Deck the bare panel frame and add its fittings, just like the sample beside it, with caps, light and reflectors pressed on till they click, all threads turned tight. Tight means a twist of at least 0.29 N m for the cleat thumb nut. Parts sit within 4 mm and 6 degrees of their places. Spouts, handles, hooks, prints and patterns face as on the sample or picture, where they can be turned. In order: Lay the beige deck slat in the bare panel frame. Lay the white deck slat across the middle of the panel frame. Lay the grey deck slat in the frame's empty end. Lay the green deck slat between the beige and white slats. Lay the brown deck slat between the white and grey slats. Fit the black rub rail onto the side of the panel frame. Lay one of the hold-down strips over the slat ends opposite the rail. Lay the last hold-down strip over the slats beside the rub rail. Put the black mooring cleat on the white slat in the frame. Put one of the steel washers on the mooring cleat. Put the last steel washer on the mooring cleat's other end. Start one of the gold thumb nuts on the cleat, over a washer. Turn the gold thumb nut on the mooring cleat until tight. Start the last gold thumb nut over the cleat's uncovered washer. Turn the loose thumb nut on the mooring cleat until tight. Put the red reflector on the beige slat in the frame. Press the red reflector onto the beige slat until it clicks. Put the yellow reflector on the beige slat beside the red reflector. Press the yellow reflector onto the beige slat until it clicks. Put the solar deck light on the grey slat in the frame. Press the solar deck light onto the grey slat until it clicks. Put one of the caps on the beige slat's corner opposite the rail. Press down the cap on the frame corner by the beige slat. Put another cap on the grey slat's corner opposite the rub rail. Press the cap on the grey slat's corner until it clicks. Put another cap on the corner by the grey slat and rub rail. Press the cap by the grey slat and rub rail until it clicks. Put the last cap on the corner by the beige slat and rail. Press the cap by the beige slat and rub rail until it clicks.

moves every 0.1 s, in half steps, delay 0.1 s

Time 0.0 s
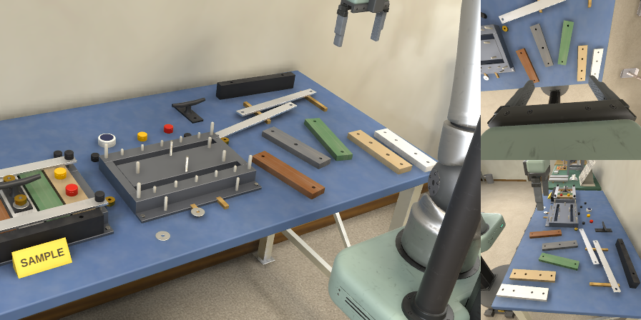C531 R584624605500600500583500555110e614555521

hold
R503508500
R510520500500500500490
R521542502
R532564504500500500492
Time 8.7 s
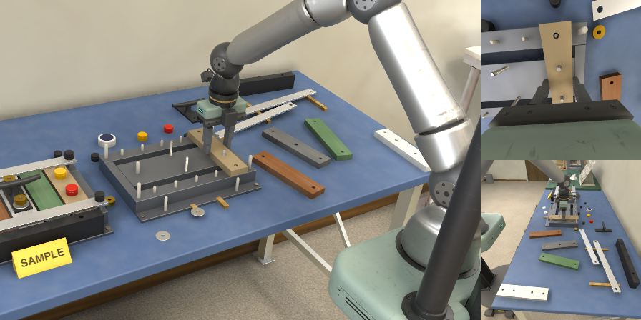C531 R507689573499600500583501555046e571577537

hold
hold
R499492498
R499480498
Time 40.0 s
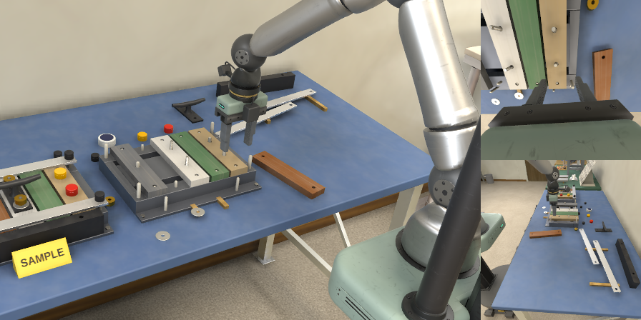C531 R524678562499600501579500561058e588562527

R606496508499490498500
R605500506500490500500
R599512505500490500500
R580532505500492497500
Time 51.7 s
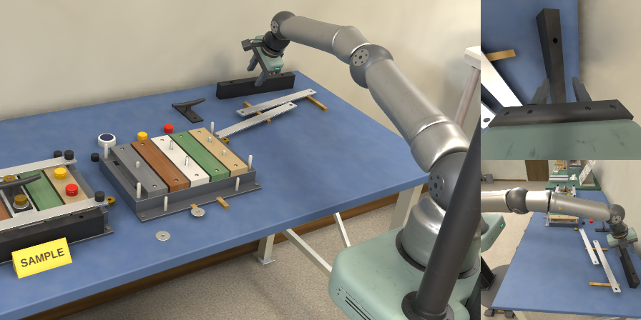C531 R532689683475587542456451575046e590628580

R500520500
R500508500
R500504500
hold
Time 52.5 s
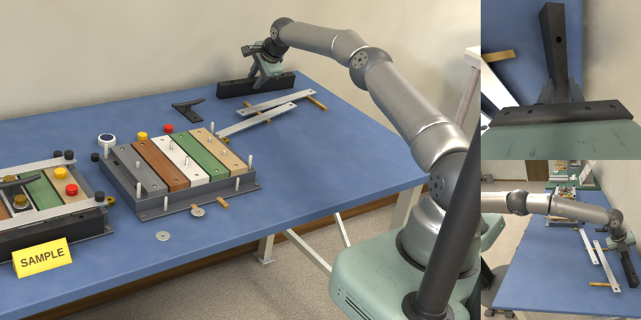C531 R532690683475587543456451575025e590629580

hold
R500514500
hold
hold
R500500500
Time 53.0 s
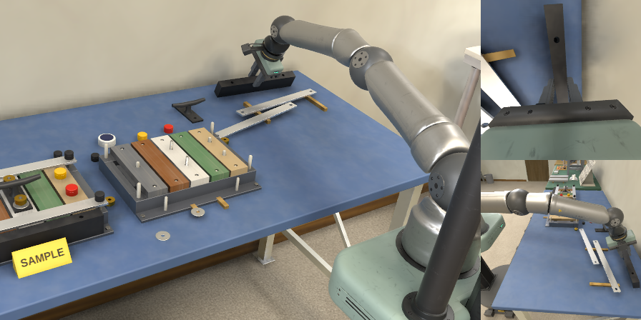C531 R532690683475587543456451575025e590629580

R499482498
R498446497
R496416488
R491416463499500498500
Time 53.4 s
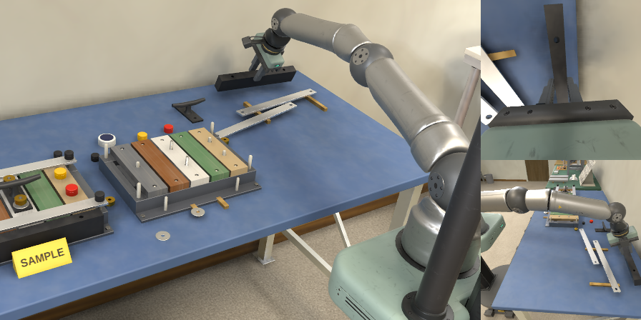C531 R531680682475587542456451575025e590623579

R484434433495500496500e531400478
R481458411494498495500
R478482400492498496500
R476492394492500496500
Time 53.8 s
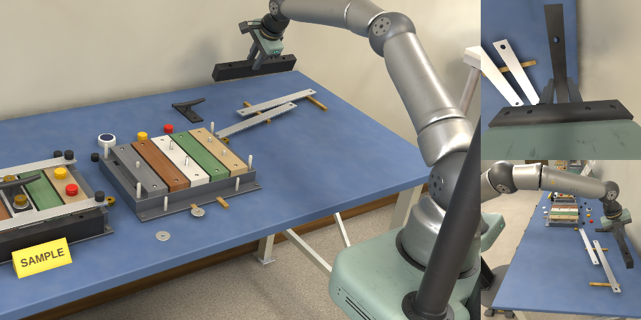C531 R527671664478590538454456577025e596602572

R476492394491500494500
R475492395491498494500
R475494395492498496500
R475494395492498496500
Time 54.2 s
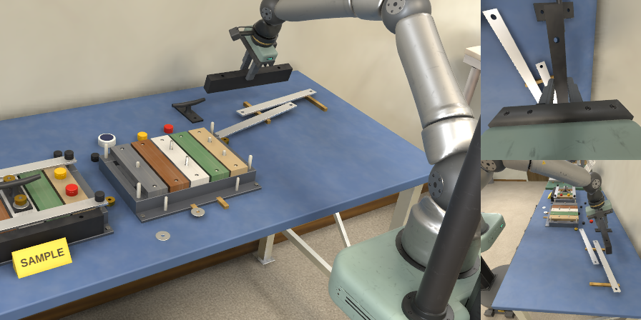C531 R522669641481593533452462579025e596587563

R473492394492498496500
R475492395491500494500
R475492395491500494500
R473492396492498496500
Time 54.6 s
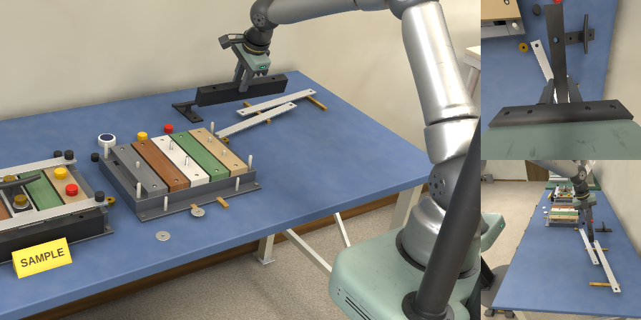C531 R517668617485595527450469581025e594577553

R475492395492498496500
R475492395492498496500
R475492395492498496500e490478465
R476492397492500496500e490480468
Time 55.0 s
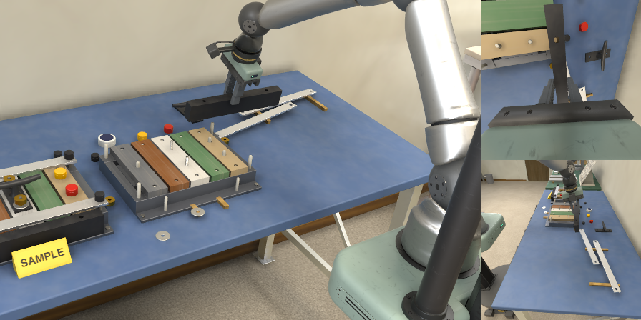C531 R512666594487597522448475582025e592571544

R475492395491500494500e487482468
R475492395493498493500
R475492395494498495500
R477492396492500496500
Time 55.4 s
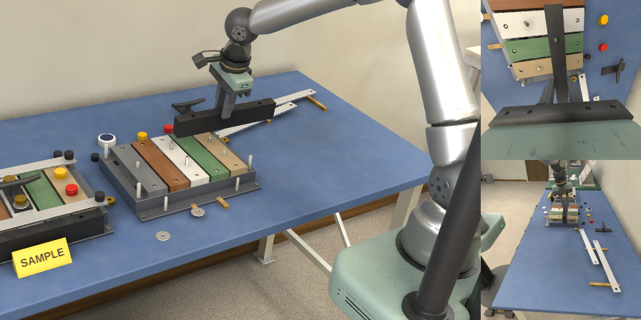C531 R507665571491598516447482583025e589567536

R476494397492500496500
R475492395492498496500
R475494395492498496500
R475502400492498496500
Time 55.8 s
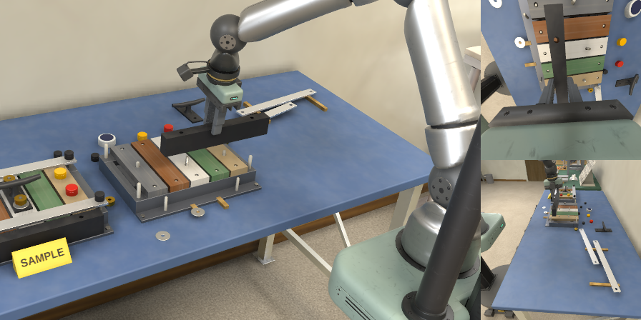C531 R502663548494599511446488583025e585565530

R478516407492498496500
R485542434
R492562464497500500500
R496558488
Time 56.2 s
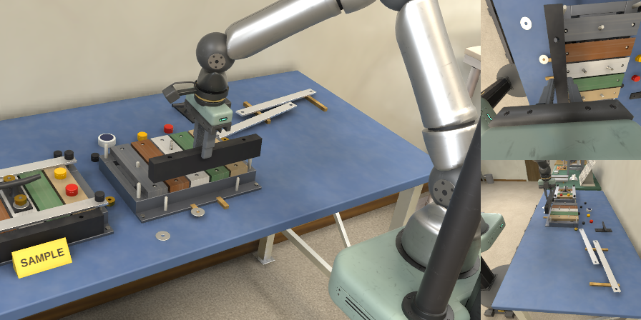C531 R498672533496600507445492583025e578567528

R499538498
R500518500
hold
hold
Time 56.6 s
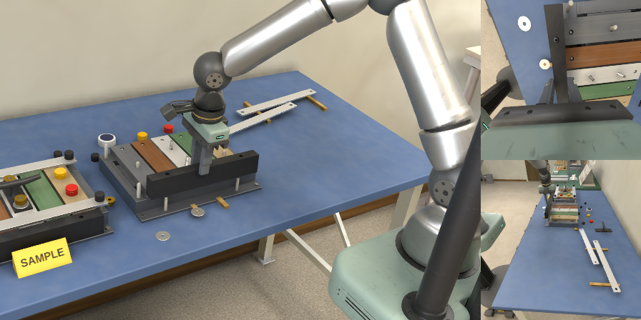C531 R498677533496600506445493583025e576569530

hold
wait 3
R500506500503500500500
R500512500507500503500
R502514499
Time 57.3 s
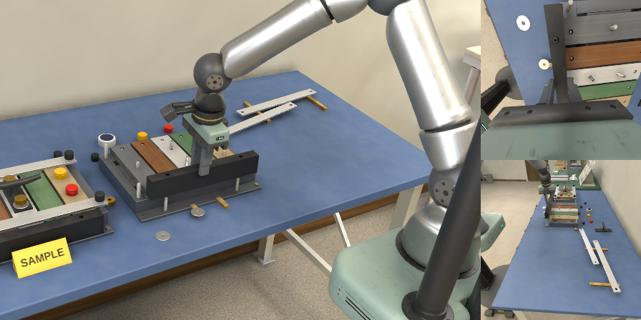C531 R498679533495600509445490583025e575569529

R502514499
R501516502501500502500
R500518500
R500520500
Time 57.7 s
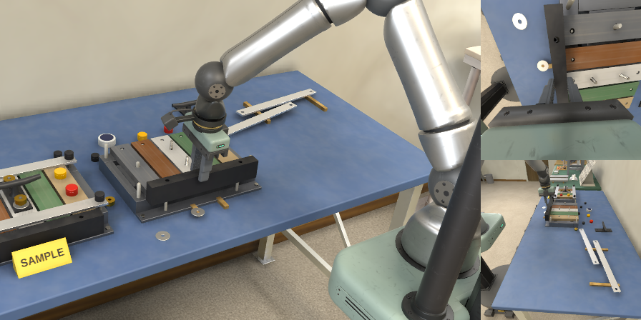C531 R498682533494599510446489583025e574570529

R500522500
R500518500
R500516500
R500510500
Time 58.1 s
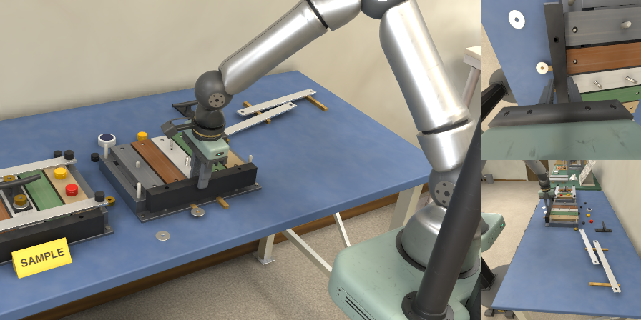C531 R498687533494599510446489583025e572572530

hold
hold
R500500500500500500510
R500500500500500500508
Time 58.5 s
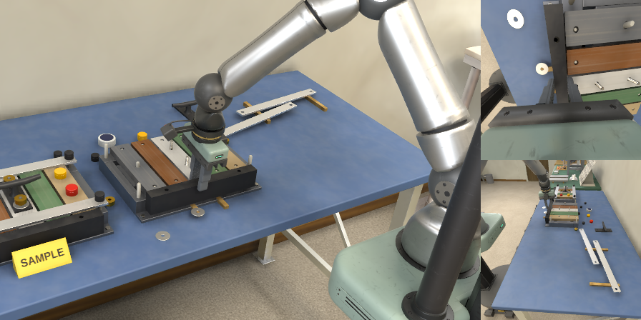C531 R498687533494599510446489583035e572572530

hold
hold
R500498500e502502506
R500484500
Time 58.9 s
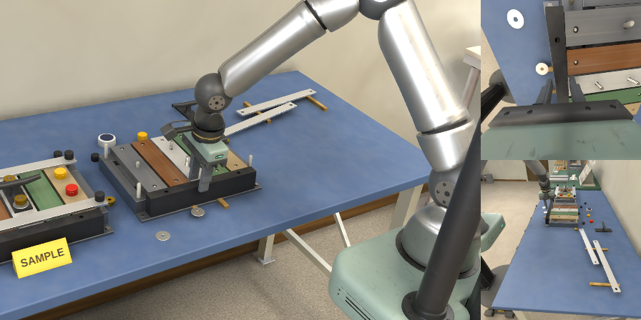C531 R498687533494599510445489583033e572572530

R502470506
R509454523500500497500
R520448549501498494500
R533468577503498493500
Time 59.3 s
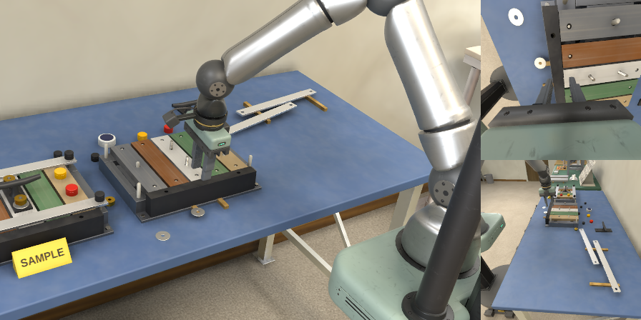C531 R500678538496599510445489583033e577569530

R540496594503498493500
R541510603503498490500
R544510604503496490500
R544510604503496490500
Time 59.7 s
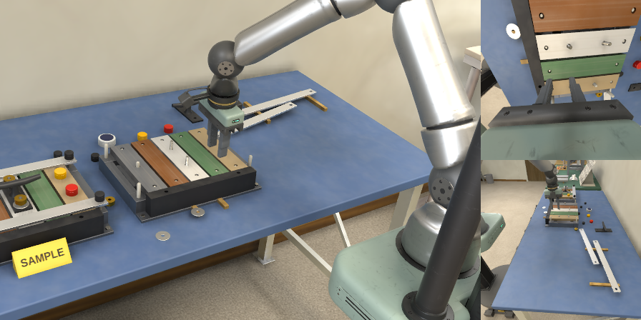C531 R509679560502599512442491581033e582571537

R544510604503498490500
R541510603504498492500
R543510605504498492500
R544510604503498490500e514528544
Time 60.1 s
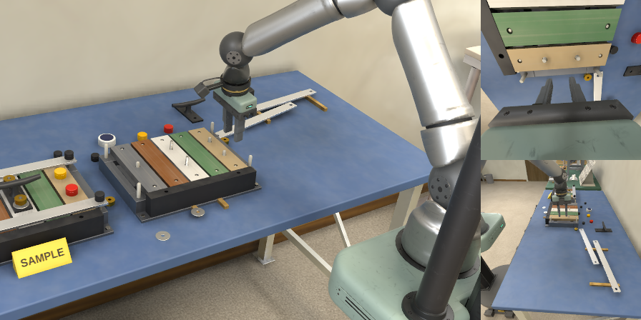C531 R518681583508599515441493580033e585575546

R543510602503496490500e514532544
R543510602503496490500
R543510602503498490500
R543510605504498492500
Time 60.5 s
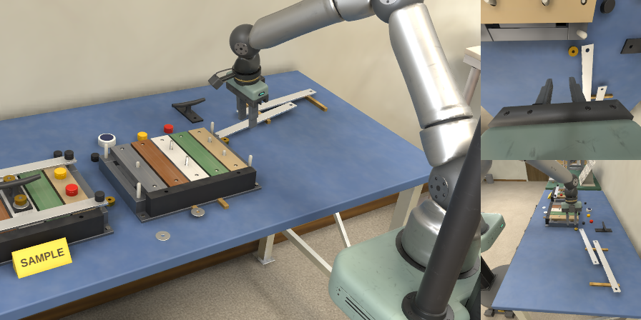C531 R528683606515597516438496579033e587583555

R543510605504498492500
R543508602501496492500
R543510602503496490500
R543510602504498492500
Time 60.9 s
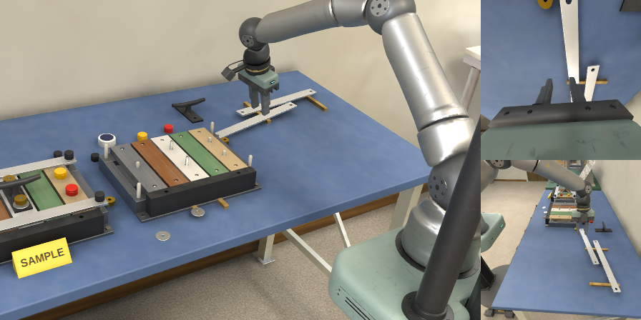C531 R537685629521596519436499577033e587593564

R541510603504498492503
R544510604503498490500
R541510603503496490500
R538510598503496490500
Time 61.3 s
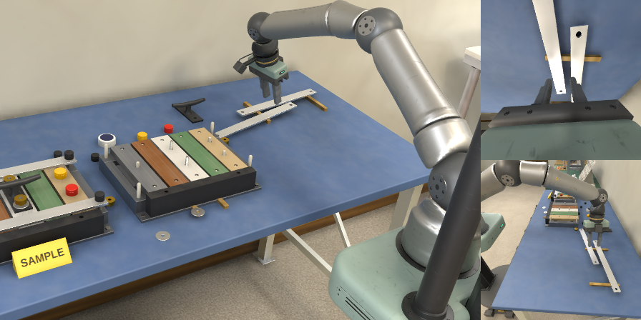C531 R546687652527594521435502576036e585608572

R535512588503498493500
R525518559502498496500
R512522531502500496500
R502512513503500498500
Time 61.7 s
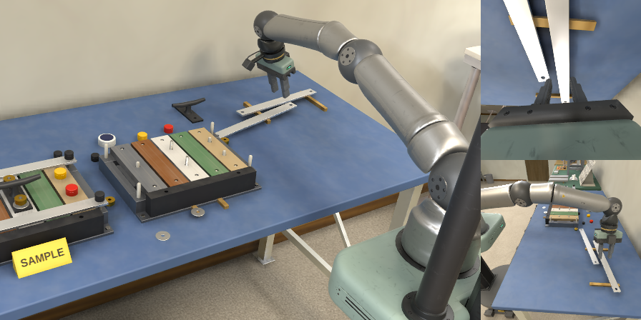C531 R552691665531593522434504575036e581627576

hold
hold
hold
hold
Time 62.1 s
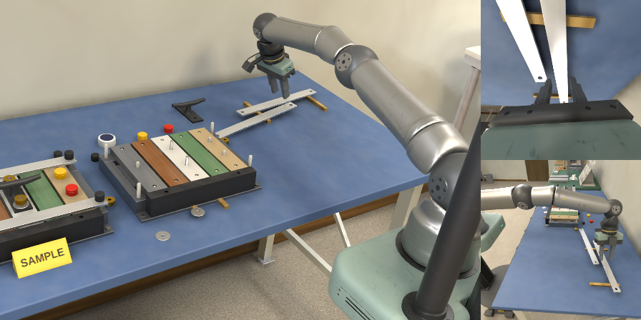C531 R552691666531592522434504575036e580628576

hold
hold
R500510500
R500522500498500501500
R500526500
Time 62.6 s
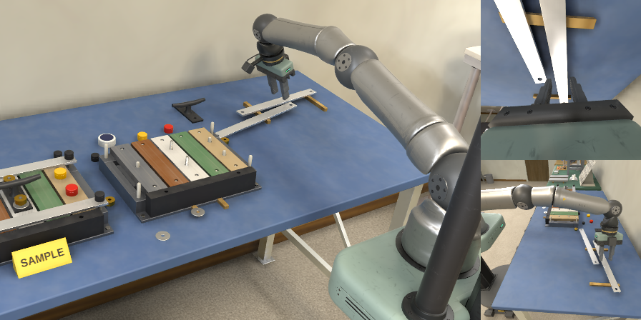C531 R552694666531593522434504575036e580629576

R500522500
hold
R500504500
R500500500500500500479
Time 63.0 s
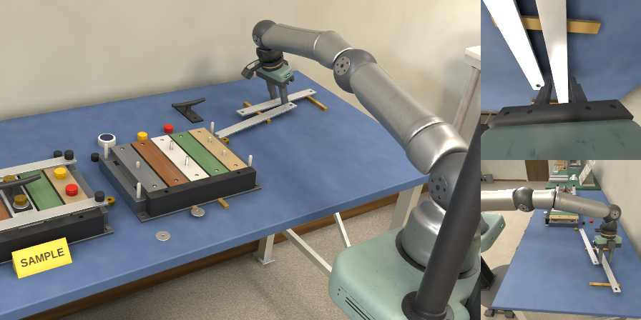C531 R552696666530593522434504575036e580630576

hold
hold
hold
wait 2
R499486498
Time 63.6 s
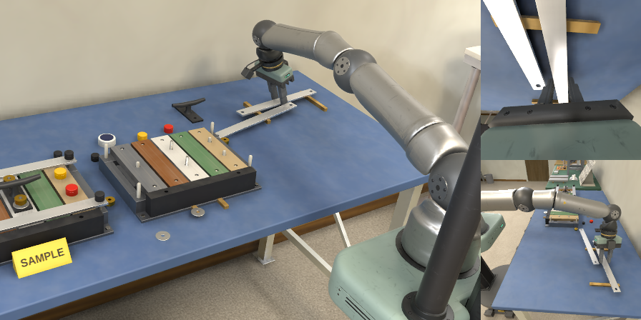C531 R552696666530593522434504575027e580630576

R497470495
R478458476501502502500
R456460452
R440468432500502500500e494432475
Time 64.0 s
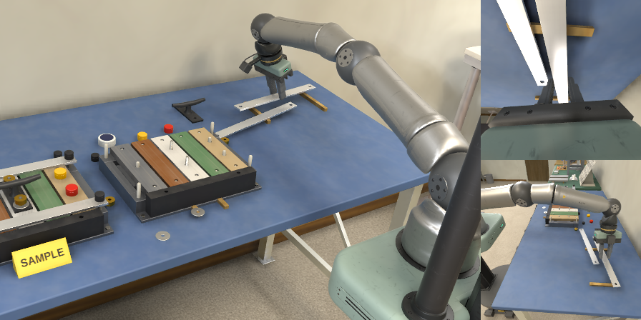C531 R547689661530593522435503576027e580620574

R433482423500504500500e487444475
R428488419500504500500
R426488417500504500500
R428488419500504500500
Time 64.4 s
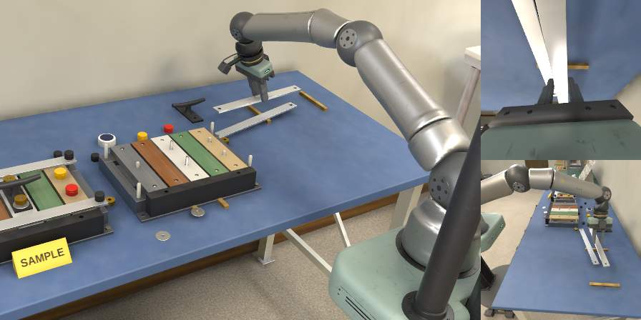C531 R532686643531593522437503577027e576610568

R429488421501504502500
R428488419501504502500
R428488419
R428488419498504501500
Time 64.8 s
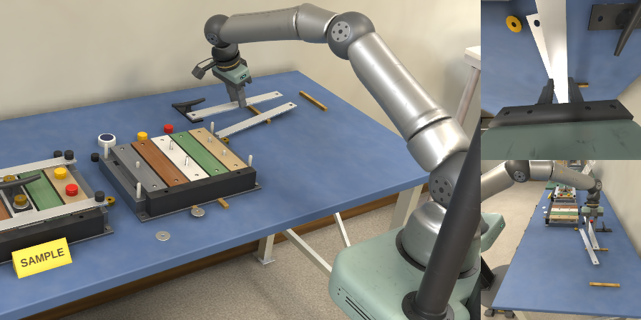C531 R516683625531593522439502579027e568604560

R429488421
R429488421500504500500
R428488419500504500500e462506468
R428488419501504502500
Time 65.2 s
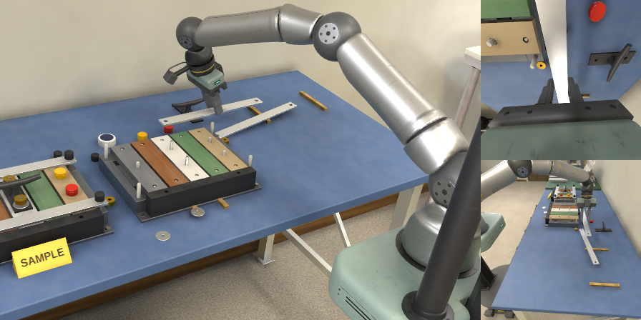C531 R500681607531593521441502581027e559604553

R429488421501504502500
R428488419
R429490418500504500500
R433490423
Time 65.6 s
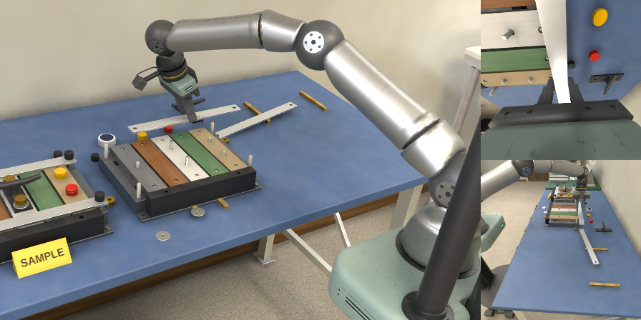C531 R485678589531593520444501583027e549607544

R439492431500502500500
R458506454500502500500
R478516476
R493512493
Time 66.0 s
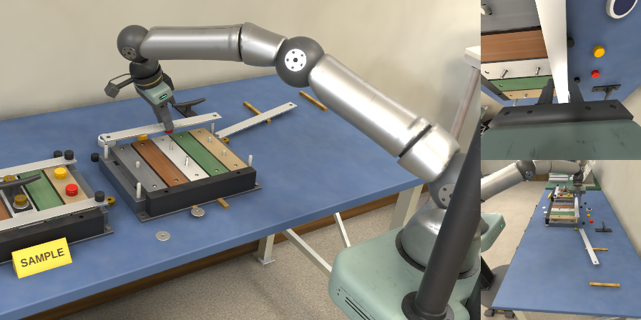C531 R475679578531593520445501584027e542613537

hold
hold
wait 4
R500504500
R499508498
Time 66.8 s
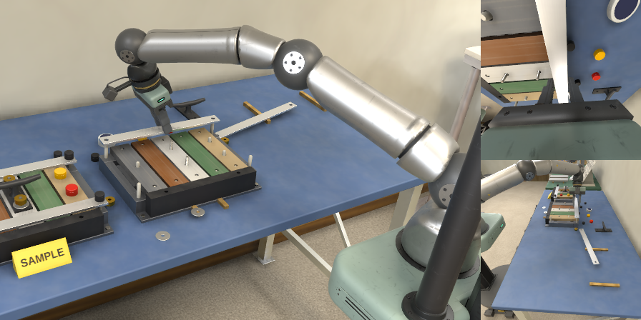C531 R475680578531593520445500583027e542614537

R499512498
R500512500
R500514500
R500516500501502502500
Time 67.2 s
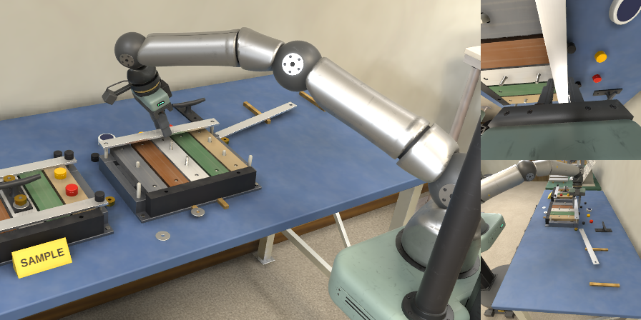C531 R475683578531593520445501583027e541615537

R500516500
R500512500
R500508500
hold
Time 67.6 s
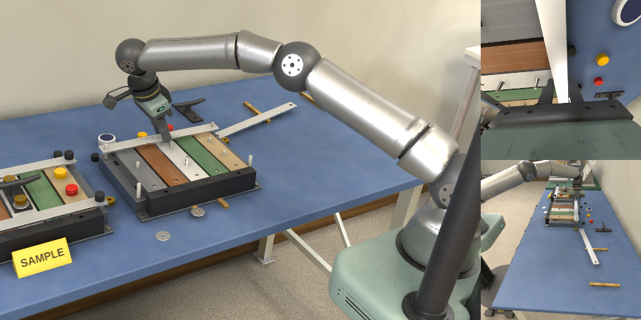C531 R475686578531593520446500584027e541616537

hold
R500502500500500500510
R500502500500500500509
hold
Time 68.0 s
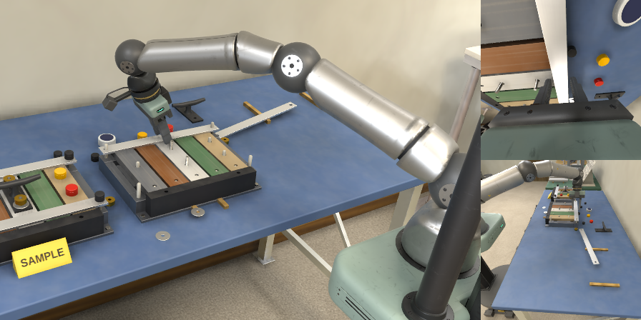C531 R475686578531593520446500584036e541616537

hold
R500492500
R500480500
R505458504
R514436512498498501500
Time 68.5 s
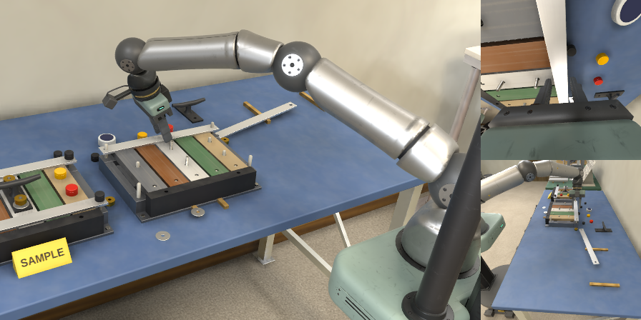C531 R475683578531593520446500584036e542613537

R534442530494498502500
R557474553491496504500e551458547
R569502566488496504500
R573514568489496505500
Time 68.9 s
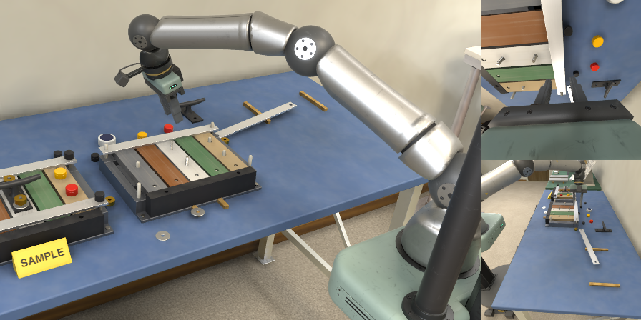C531 R484674586528594516444503583036e552605545

R572520567489496505503
R576520569487496506500
R573522568487494506500
R573522568489494505500
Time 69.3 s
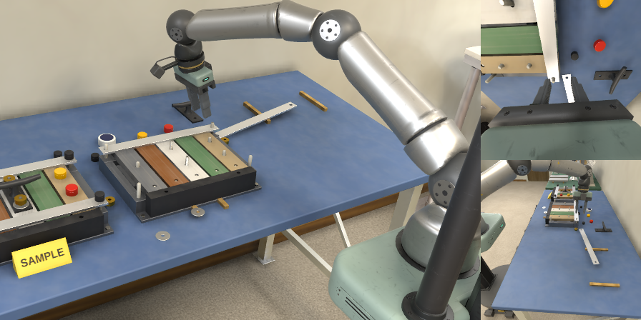C531 R500678602524597508441508580039e565601556

R572522567489496505500
R573522568489496505500
R573520568489496505500
R573522568489496505500e550528543
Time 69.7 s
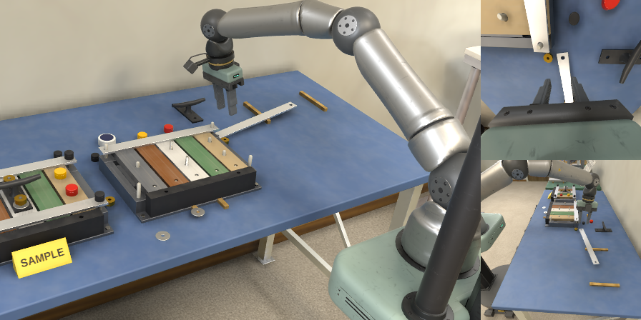C531 R516683617520598501437512577039e576604565

R569522566489496505503
R566524561490496507500
R551522547492496506500
R530522528
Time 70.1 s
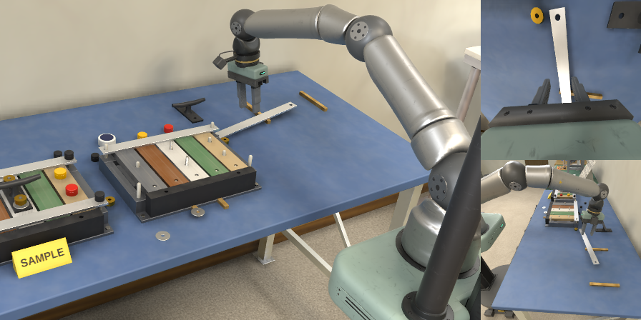C531 R531688631515599493434515574042e584611572

R511520512
hold
R503502500500500500500
hold
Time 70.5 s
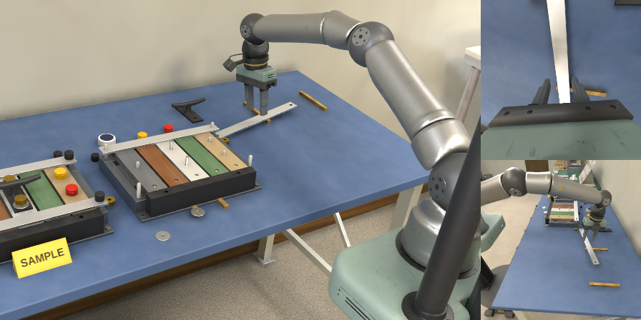C531 R533691633515599492434516573042e585613573

R499500498
hold
hold
hold
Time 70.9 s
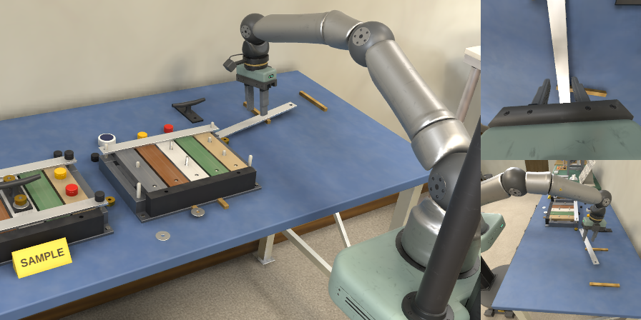C531 R533691633515599492434516573042e585613573

R500508500
R498516501500498500500
R498522501
R500522500
R501520502
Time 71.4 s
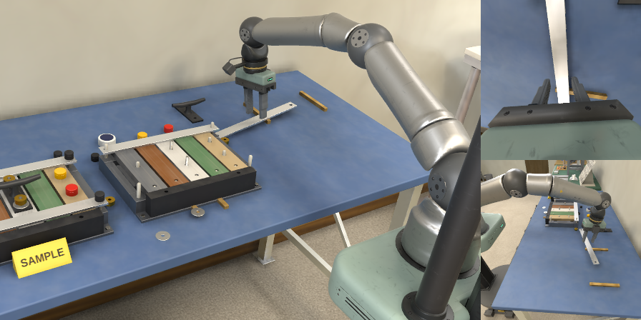C531 R533695633515599492433516573042e584615574

R501516502
R500508500
hold
R500500500499500498472
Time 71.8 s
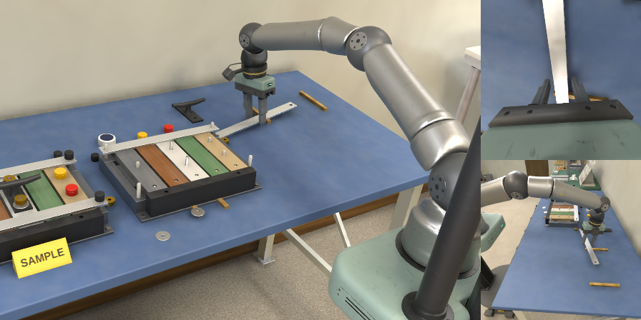C531 R533698633515599492433516573042e584616574

hold
R500502500500500500500
hold
hold
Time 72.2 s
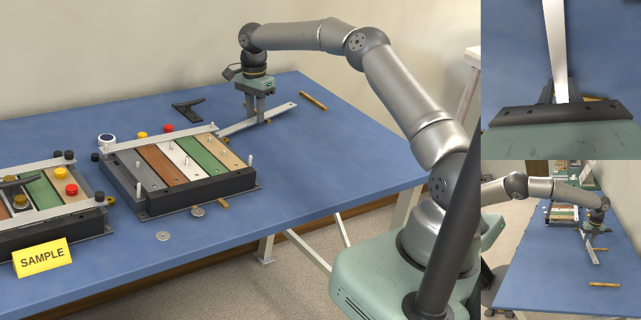C531 R533697633515599492433516573028e584616574

hold
R500486500
R500468500
R502438496
R506416488501502502500
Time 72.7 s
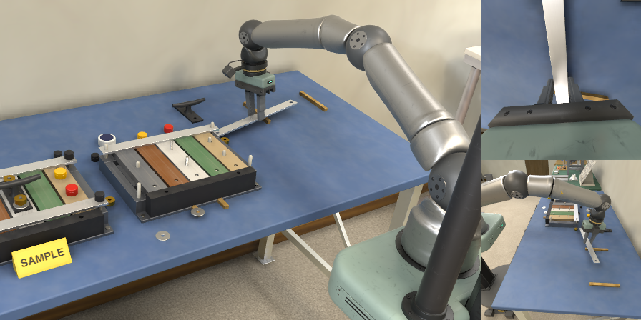C531 R533693633515598492433516573028e584612573

R519418464502504503500
R531434436503506505500
R541458417505506507500
R545478409505508507500e572402449
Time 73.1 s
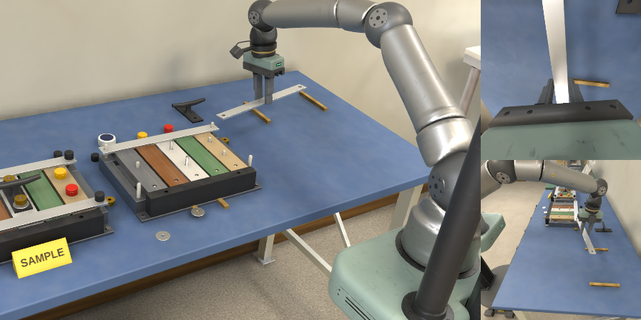C531 R538677623512599494435512575028e596590565

R549490406505510507500
R548490405503508508500
R546490403503508508500
R549490406503508508500
